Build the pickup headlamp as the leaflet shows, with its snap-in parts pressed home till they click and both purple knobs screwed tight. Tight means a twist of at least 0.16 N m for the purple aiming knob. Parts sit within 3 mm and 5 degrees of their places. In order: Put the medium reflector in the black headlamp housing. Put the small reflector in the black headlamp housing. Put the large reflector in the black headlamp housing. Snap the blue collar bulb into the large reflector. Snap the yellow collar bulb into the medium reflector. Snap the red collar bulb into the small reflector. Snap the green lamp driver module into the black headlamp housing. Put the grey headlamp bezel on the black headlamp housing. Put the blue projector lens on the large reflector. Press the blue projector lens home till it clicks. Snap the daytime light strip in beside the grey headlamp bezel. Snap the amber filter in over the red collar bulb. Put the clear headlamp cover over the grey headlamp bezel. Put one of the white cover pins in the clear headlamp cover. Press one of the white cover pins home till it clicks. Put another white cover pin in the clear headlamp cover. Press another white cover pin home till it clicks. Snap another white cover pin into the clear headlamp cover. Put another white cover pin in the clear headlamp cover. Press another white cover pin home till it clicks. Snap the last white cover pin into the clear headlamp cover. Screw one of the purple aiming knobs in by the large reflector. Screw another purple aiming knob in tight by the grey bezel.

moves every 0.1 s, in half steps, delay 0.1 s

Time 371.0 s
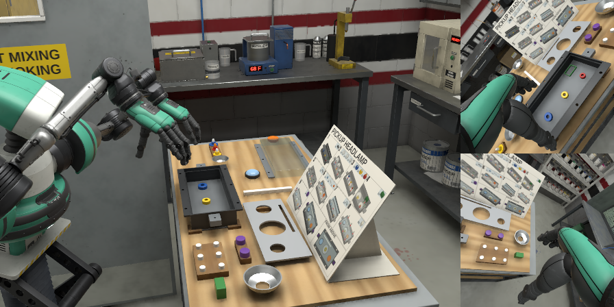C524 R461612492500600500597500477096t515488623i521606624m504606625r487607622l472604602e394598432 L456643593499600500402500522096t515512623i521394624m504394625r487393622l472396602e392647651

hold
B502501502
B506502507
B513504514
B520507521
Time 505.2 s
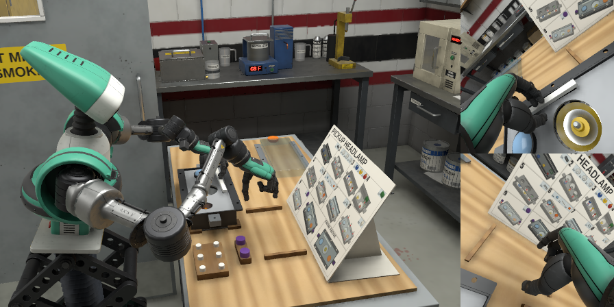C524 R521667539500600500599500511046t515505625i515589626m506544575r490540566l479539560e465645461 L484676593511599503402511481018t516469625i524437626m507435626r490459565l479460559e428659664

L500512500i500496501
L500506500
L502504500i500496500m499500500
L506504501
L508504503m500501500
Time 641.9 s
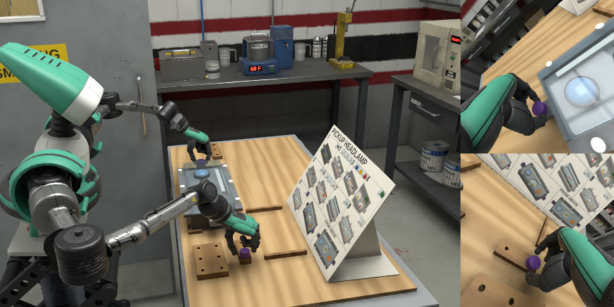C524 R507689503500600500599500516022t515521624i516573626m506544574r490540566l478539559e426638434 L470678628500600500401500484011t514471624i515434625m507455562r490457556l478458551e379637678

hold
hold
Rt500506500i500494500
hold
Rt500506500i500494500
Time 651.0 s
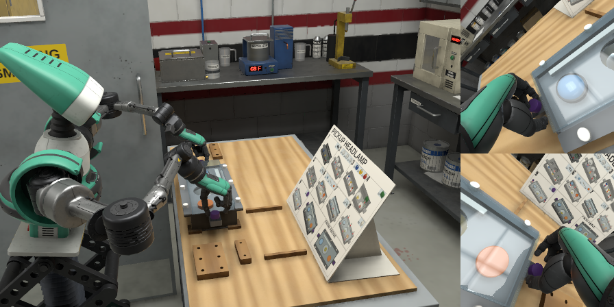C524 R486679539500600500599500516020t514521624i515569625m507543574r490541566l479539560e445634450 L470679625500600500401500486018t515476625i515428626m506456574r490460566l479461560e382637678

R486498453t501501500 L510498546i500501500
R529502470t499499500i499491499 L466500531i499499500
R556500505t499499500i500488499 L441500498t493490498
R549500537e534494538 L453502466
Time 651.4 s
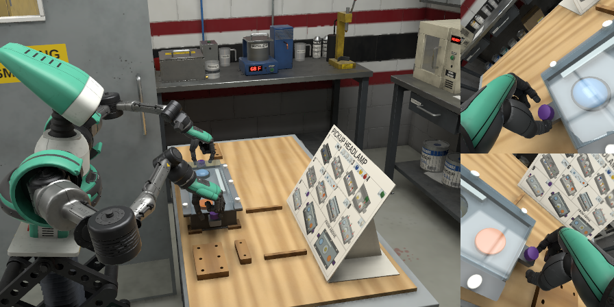C524 R486679533500600500599500516019t516524624i515571625m507543574r490541566l479539560e442634447 L470679631500600500401500486020t516478625i515430625m506456574r490460566l479461560e375637679

R514500549i500499500 L488502453t500499500
R469500527i500501500 L530502467i502509499
R442500494t507511499 L557500499i502513499
R452500461t502505499i500501500 L547498536i501506499
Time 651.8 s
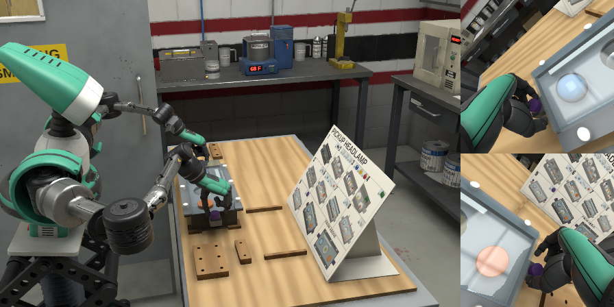C524 R486679539500600499599500516020t514521624i515569625m507543574r490541566l479539560e445634450 L470679625500600500401500486019t515476624i515428625m506456574r490460566l479461560e382637678

R486498453t500501500 L510498546i500501500
R527500470i499491499 L466498531i499499500
R554500505i500488499 L441500498t493490498i499498500
R548500539e536496539 L453502466t498495499
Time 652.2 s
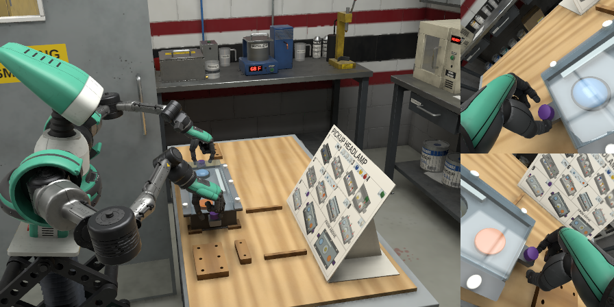C524 R486679533500600500599500516019t515524624i515571625m507543574r490541566l479539560e442634447 L470679631500600500401500486020t516478625i515430625m506456574r490460566l479461560e375637679

R518500548i500499500e534492540 L485502455t500499500e520496499
R486500520i500502500e510494512 L513502474i502509499
R474500487t507511499 L527500509i503514499
R476500476t505510499 L521500522i501511499
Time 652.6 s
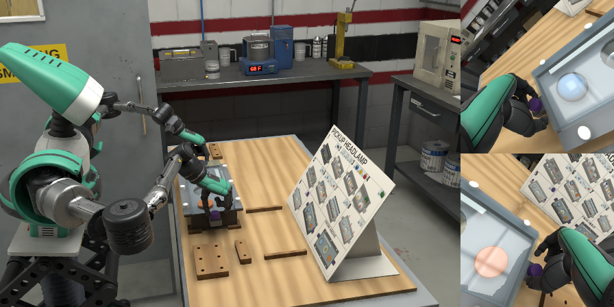C524 R489679539500600499599501516022t514519625i515570625m507543574r490541566l479539560e445633450 L468679626500600500401500486020t515476625i515426625m506456574r490460566l479461560e378636679

Rt502504499
Rt500499500 Li499500501
Li500498501
Rt498498501
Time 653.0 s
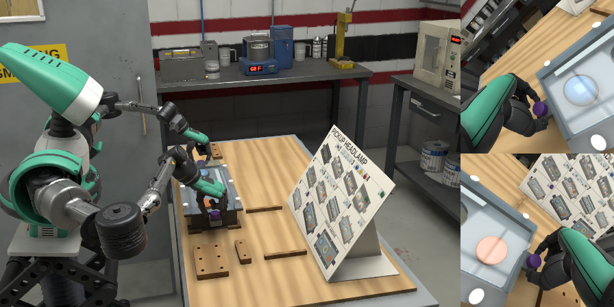C524 R486679536500600500599500516017t516525624i515571625m507543574r490541566l479539560e443634448 L470679628500600500401500486017t515476625i515431625m506456574r490460566l479461560e378636679

R491498505 L509498495i500499500
R474498512 L526498488
R471498501 L530498501
R482500473i501495500 L517500529
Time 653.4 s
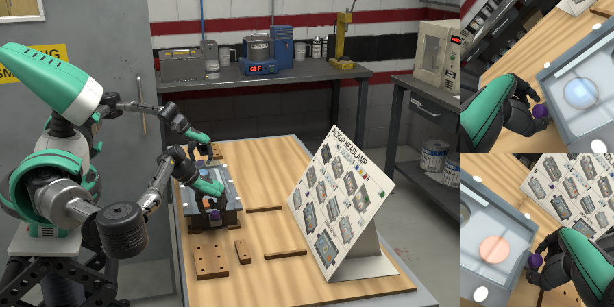C524 R484679538500600500599500515022t515523625i514577626m507543574r490541566l479539560e444634449 L473679626500600500401500486023t514481625i515430626m506456574r490460566l479461560e382637678

R512500466i501491500 L486500536t500494499
R547500488i500487499 L449500514t496489498
R555500523i500489499 L443500478t497489498
R532500548i500498499e539496545 L469500456t500498500
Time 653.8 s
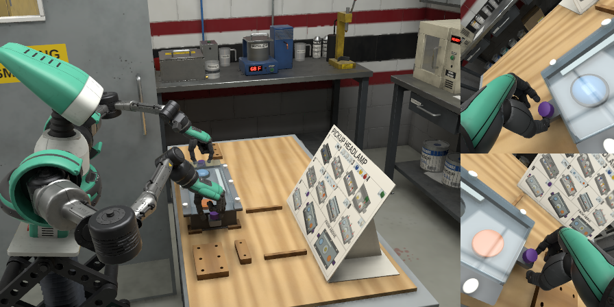C524 R486679533500600500599500515019t515523625i515570626m507543574r490541566l479539560e441634446 L470679630500600500401500486020t515478624i515430626m506456574r490460566l479461560e376636679

R491500541i500502500e525492531 L509502459i501507499
R451502514t508509499e500496498 L547502484t500503501i502513499
R445500477t507510499e475498469 L555500521i501511498
R466500452t502503499i500501500 L531498546t500501500i500502500
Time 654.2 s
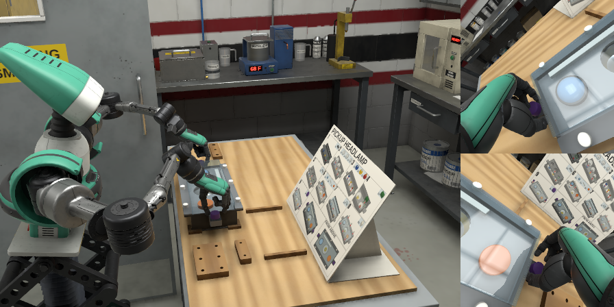C524 R485679539500600500599500516019t515523624i515570625m507544574r490541566l479539560e444633449 L472679625500600500401500486018t515476625i515430625m506456574r490460566l479461560e382637678

R507500457t499500500 L489498543
R547500486i499489499 L449500516t493492499i499498501
R555500523i500490499 L443500480t495490499
R534500548i500497499 L469500456t499497500
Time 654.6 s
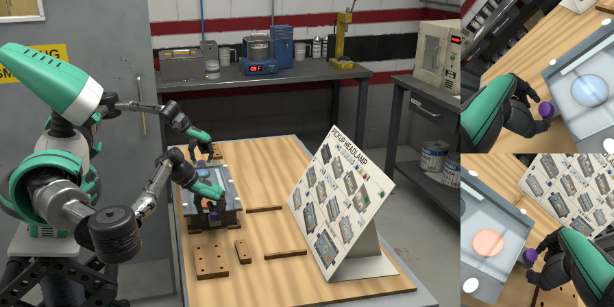C524 R488679534500600500599500516018t515524624i515570625m507543574r490541566l479539560e443634448 L468679630500600500401500486021t515477625i515427626m506456574r490460566l479461560e374636679

R491500541i500501500 L511502459t501500500i501506499
R451500514t509510500 L550502482i503513498
R443500476t507510500e475496469 L555500521i502512498
R468500452t502502500e461496457 L531498546i500503500
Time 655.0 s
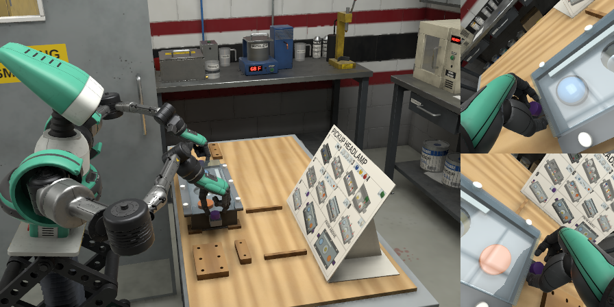C524 R485679539500600500599500516019t515523624i515570625m507544574r490541566l479539560e444634449 L472679625500600500401500486018t515477625i515430625m506456574r490460566l479461560e382638678

R507500457e471498469 L487498542i499499500
R547500486t498498500i499489499e500502500 L449500516t492492499
R555500523i500490499e527498531 L444500480t494491498i500499500
R534500548i500497500 L469502454t499498499
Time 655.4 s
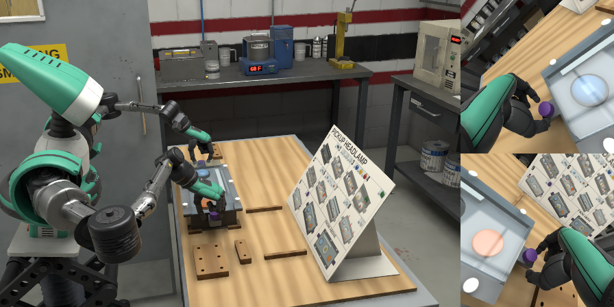C524 R488679534500600500599500516019t515523624i515571625m507543574r490541566l479539560e443634448 L468679630500600500401500486020t515477625i515428625m506456574r490460566l479461560e374637679

R491500541i500501500 L509502457t501500500
R451500514t507510500i500502500 L548502482i502512499e556500493
R443500478t505510499 L555500521i501511499
R466500452t501503500 L531498546i500503500
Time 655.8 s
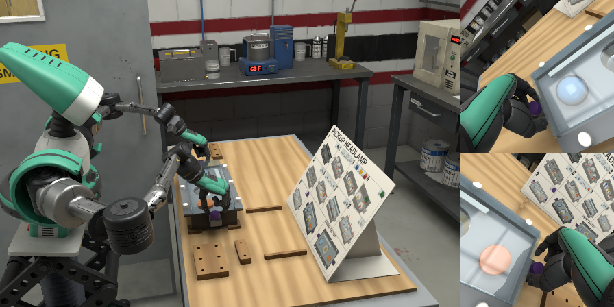C524 R485679539500600500599500516019t515523625i515570625m507543574r490541566l479539560e444633450 L472679625500600500401500486019t515477624i515429625m506456574r490460566l479461560e382637678

R507502457t500499500 L489498543i499500500
R547500486t499498500i499489499 L450500518t493492499i499498500
R557498524i501490499 L444502480t494491499
R534500548i500497500 L469502454t499498500i500499500
